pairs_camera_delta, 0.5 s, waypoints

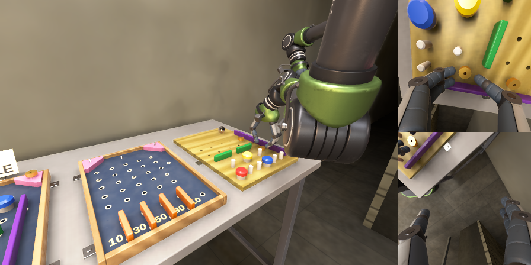R 421 -162 835, 0 93 36, -5 -36 93, 126, tips 0 -75 146, 12 74 147, -12 74 147. L 251 36 731, 0 93 36, -68 -27 68, 34, tips 0 26 145, 12 -25 146, -12 -25 147. Base. Camera 336, 0 -93 -36

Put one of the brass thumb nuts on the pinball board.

R: position x=+0 y=+0 z=+0 | L: position x=-2 y=+0 z=+2 rotation rx=+0.0 ry=+0.0 rz=+0.0 grip=+1 thumb thumb_x=+0 thumb_y=+0 thumb_z=+0 index index_x=+0 index_y=+0 index_z=+0 middle middle_x=+0 middle_y=+0 middle_z=+0 | base forward=+0 left=+0 turn_left=+0.0
